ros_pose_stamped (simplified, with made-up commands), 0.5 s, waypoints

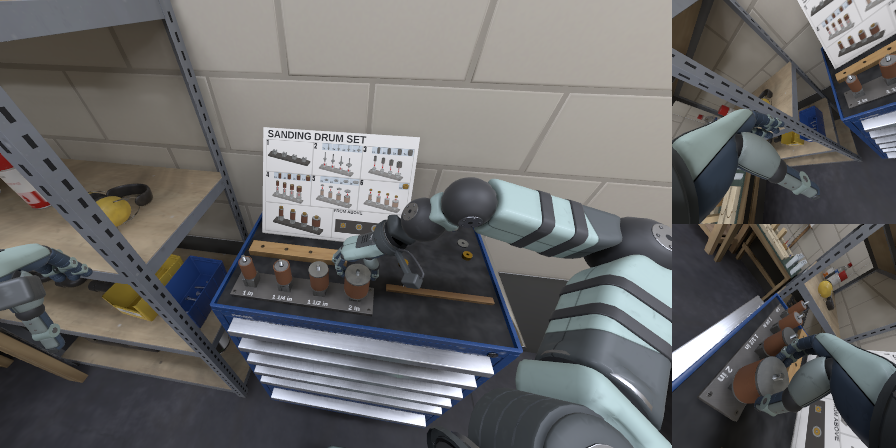R 411 -198 104, 7 -2 -100, 60 80 3, 52, tips 12 1 104, 20 64 106, 5 65 105, -8 35 47. L 398 198 273, 1 -1 -100, -100 0 -1, 81, tips 13 10 103, 18 -89 104, 3 -89 105, -11 -90 102. Base. Camera 129 -33 548, 67 -29 -68, -39 -92 0
right_pose: {position: {x: 0.4105, y: -0.1981, z: 0.1038}, orientation: {x: 0.319, y: 0.947, z: 0.004, w: 0.036}}
right_gripper: {position: 0.0516}
right_thumb: {thumb_x: 0.0118, thumb_y: 0.0006, thumb_z: 0.1041}
right_index: {index_x: 0.0200, index_y: 0.0644, index_z: 0.1057}
right_middle: {middle_x: 0.0052, middle_y: 0.0653, middle_z: 0.1053}
right_ring: {ring_x: -0.0082, ring_y: 0.0354, ring_z: 0.0475}
left_pose: {position: {x: 0.3983, y: 0.1976, z: 0.2726}, orientation: {x: -0.706, y: 0.708, z: -0.006, w: 0.001}}
left_gripper: {position: 0.0806}
left_thumb: {thumb_x: 0.0126, thumb_y: 0.0103, thumb_z: 0.1033}
left_index: {index_x: 0.0177, index_y: -0.0890, index_z: 0.1043}
left_middle: {middle_x: 0.0034, middle_y: -0.0895, middle_z: 0.1053}
left_ring: {ring_x: -0.0106, ring_y: -0.0901, ring_z: 0.1021}
base: {forward: 0.0000, left: 0.0000, turn_left: 0.000}

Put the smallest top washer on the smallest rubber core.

right_pose: {position: {x: 0.4104, y: -0.1980, z: 0.1126}, orientation: {x: 0.319, y: 0.947, z: 0.004, w: 0.037}}
right_gripper: {position: 0.0694}
right_thumb: {thumb_x: 0.0127, thumb_y: -0.0037, thumb_z: 0.1041}
right_index: {index_x: 0.0200, index_y: 0.0781, index_z: 0.1054}
right_middle: {middle_x: 0.0052, middle_y: 0.0777, middle_z: 0.1049}
right_ring: {ring_x: -0.0082, ring_y: 0.0339, ring_z: 0.0520}
left_pose: {position: {x: 0.3982, y: 0.1974, z: 0.2728}, orientation: {x: -0.706, y: 0.708, z: -0.006, w: 0.001}}
